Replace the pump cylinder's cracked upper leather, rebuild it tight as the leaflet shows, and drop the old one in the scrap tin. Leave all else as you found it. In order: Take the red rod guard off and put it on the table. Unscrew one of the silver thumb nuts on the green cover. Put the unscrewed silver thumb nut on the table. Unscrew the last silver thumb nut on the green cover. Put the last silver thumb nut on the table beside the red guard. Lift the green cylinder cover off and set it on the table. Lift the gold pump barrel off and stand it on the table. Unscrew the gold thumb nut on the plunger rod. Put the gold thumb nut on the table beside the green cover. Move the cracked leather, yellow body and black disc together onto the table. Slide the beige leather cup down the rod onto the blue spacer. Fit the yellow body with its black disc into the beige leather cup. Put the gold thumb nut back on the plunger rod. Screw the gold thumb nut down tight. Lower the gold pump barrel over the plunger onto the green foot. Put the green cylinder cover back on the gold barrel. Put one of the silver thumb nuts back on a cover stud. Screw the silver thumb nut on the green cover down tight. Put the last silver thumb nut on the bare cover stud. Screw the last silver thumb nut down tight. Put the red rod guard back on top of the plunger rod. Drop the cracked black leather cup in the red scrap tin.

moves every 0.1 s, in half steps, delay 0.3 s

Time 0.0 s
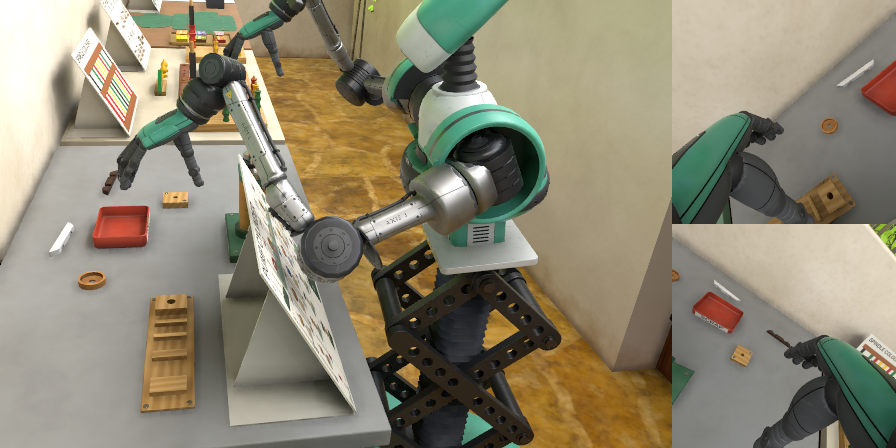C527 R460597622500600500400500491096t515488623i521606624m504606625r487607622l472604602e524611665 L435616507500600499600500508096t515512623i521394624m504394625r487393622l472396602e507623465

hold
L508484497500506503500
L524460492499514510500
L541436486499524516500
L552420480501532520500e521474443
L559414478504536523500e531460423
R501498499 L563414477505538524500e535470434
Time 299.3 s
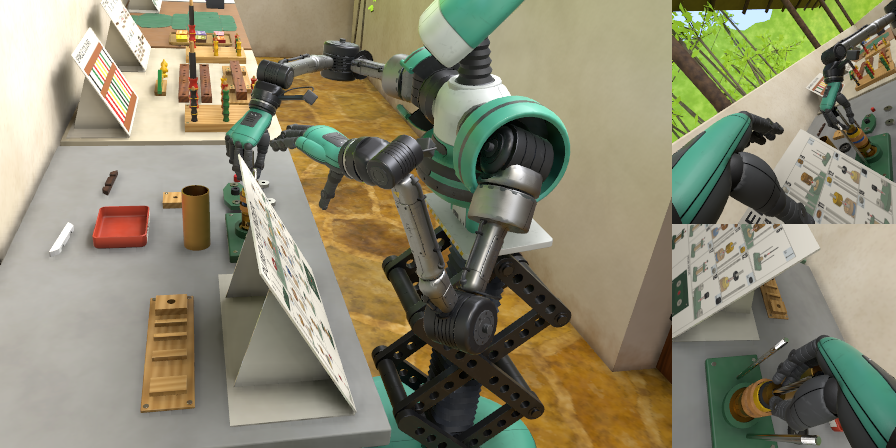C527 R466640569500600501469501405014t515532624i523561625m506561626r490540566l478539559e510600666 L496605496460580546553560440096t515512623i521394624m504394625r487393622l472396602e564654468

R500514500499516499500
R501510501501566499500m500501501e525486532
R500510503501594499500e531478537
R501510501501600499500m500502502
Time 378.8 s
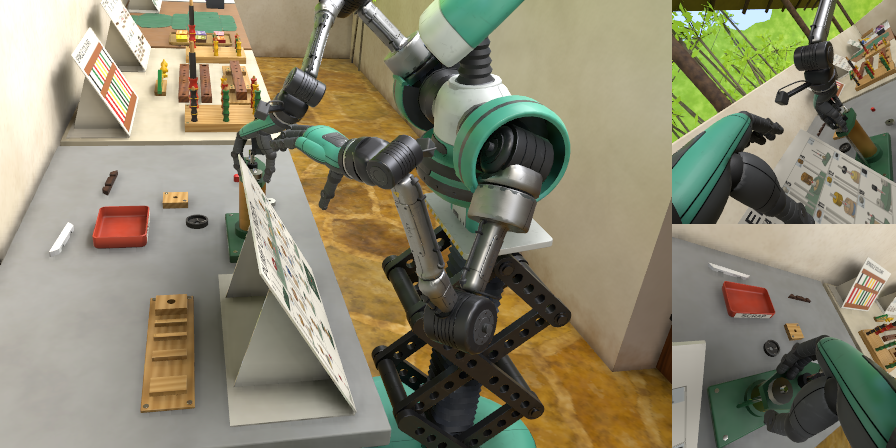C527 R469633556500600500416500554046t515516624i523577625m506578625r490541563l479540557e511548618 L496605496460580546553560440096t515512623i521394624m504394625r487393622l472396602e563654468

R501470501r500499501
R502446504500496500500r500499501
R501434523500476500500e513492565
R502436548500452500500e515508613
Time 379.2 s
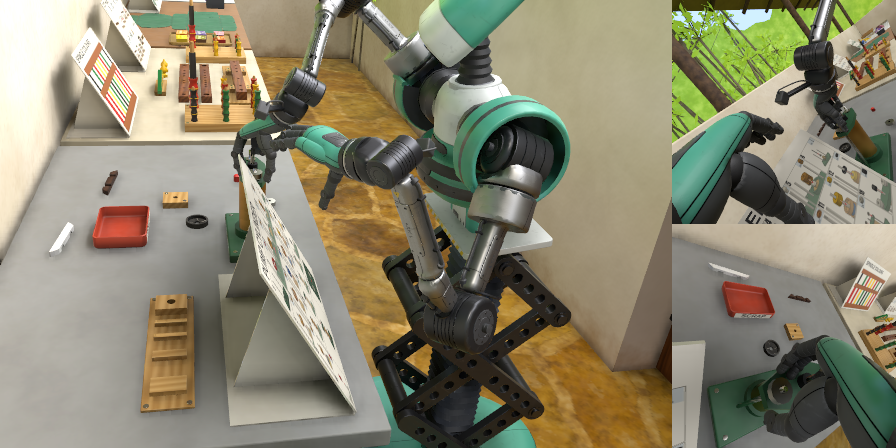C527 R469631556500600500416500554046t515516624i523577625m506578625r490541565l479539559e511547619 L496605496460580546553560440096t515512623i521394624m504394625r487393622l472396602e563654468

R502456574499430501500e528526652
R506484588497414500500e541554673
R504504592500406500500e551584674
R506516590500404500500
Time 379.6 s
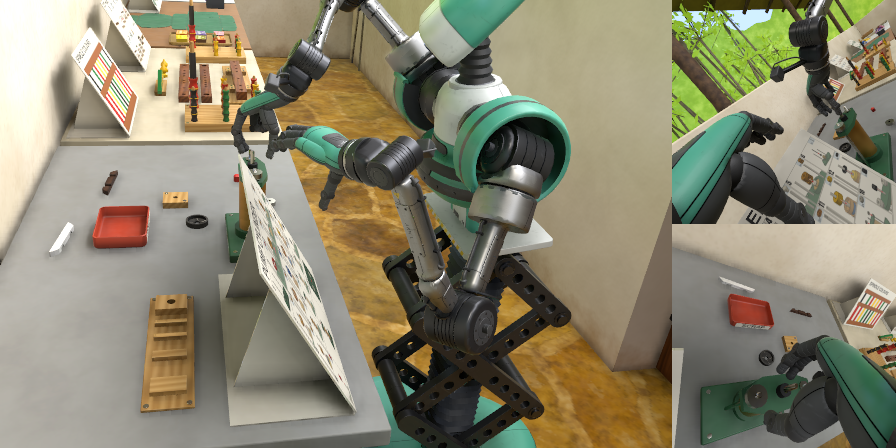C527 R469618563500600500405500532046t515516624i523577625m506578625r490540566l479539559e515549641 L496605496460580546553561440096t515512623i521394624m504394625r487393622l472396602e563655468

R506526585499410501500e558636631
R504534581499414501500e555636596
R504546581500418500500
R504558581501418501500
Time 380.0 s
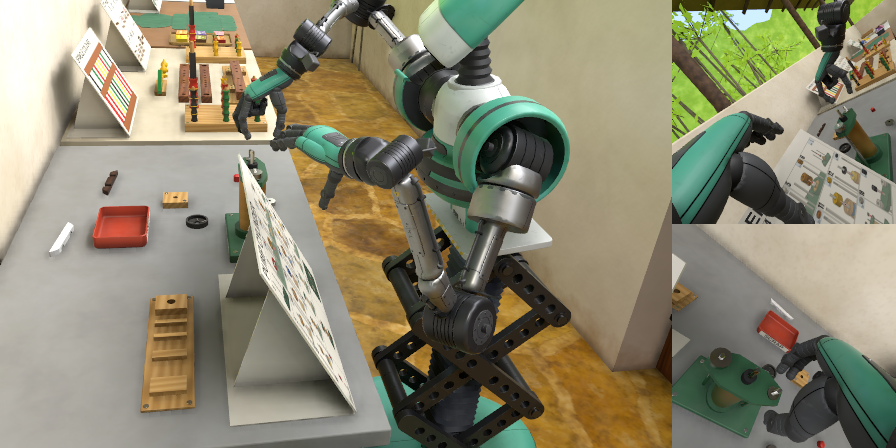C527 R470620583501600499407500464046t515516624i523577625m506578625r490540566l479539559e527572675 L496605496460580546553560440096t515512623i521394624m504394625r487393622l472396602e563655468

R502568576500420503500
R502580568499426501500
R502592559500438500500
R502600548501450501500
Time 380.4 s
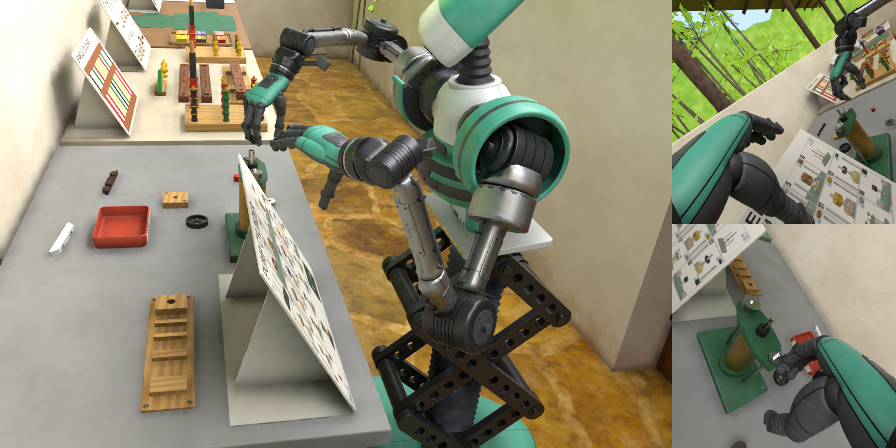C527 R471631600500600500445500416046t515516624i523577625m506578625r490540566l479539559e538592685 L496605496460580546553560440096t515512623i521394624m504394625r487393622l472396602e563655468

R501600534501462501500
R501592523500476500500
R500578511500486500500
R500562506
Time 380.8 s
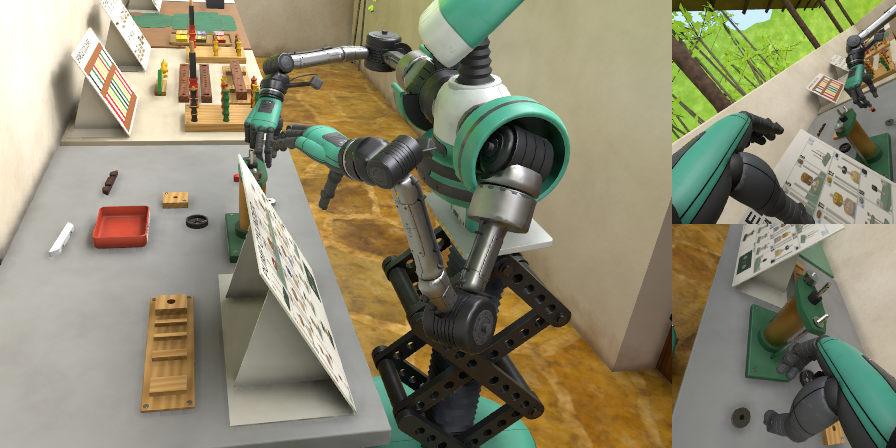C527 R472651612501600500485500401046t515516624i523577625m506578625r490540566l479539559e538595686 L496605496460580546553560440096t515512623i521394624m504394625r487393622l472396602e563654468

R500540503
hold
R501502499
hold
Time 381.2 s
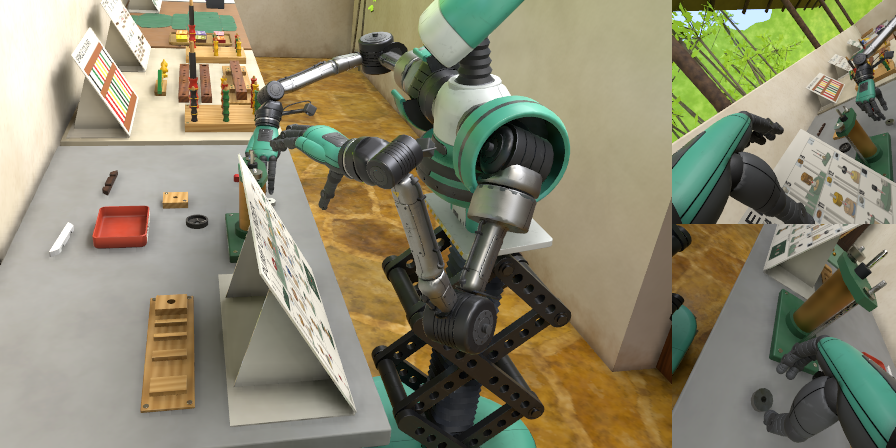C527 R472667614501600500494500400046t515516624i523577625m506578625r490540566l479539559e535596684 L496605496460580546553560440096t515512623i521394624m504394625r487393622l472396602e563654468

hold
R500518503
R500534503
R500536503
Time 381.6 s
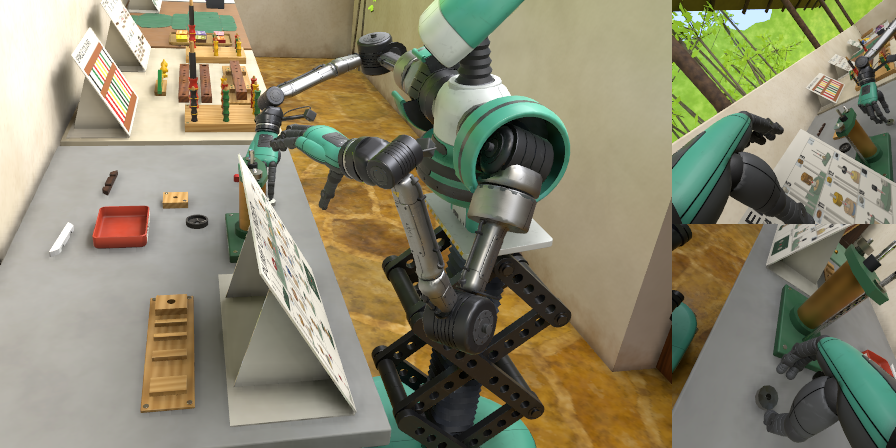C527 R472668614501600500494500400046t515516624i523577625m506578625r490540566l479539559e535596684 L496605496460580546553560440096t515512623i521394624m504394625r487393622l472396602e563654468

R501528501
R501514501
R500504500
hold
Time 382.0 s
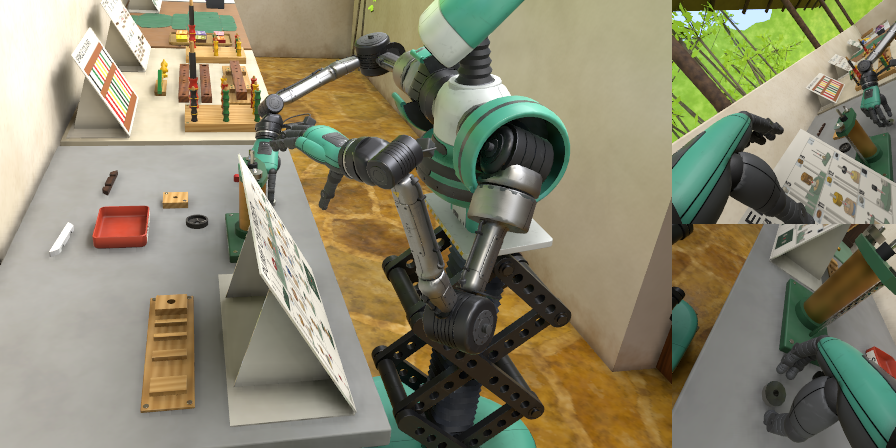C527 R472675615501600500494500400046t515516624i523577625m506578625r490540566l479539559e534597684 L496605496460580546553560440096t515512623i521394624m504394625r487393622l472396602e563654468

hold
Rt500503500i500497500m500497500
R500498500t500505500i500495500m500495500
Ri500495500m500495500
Rt500504500i500495500m500495500
Rt500504500i500495500m500495500
